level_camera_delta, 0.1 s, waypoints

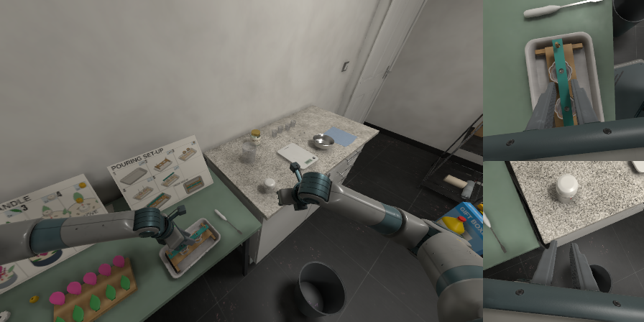R 177 590 417, -6 89 45, 99 1 12, 24. L -215 718 327, 24 94 23, 70 -1 -71, 28. Base. Head -6 41. Camera 1639, 0 66 75, 100 0 0

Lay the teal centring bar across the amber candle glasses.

R500500500 L500494500501500500500 B500500500 E500503
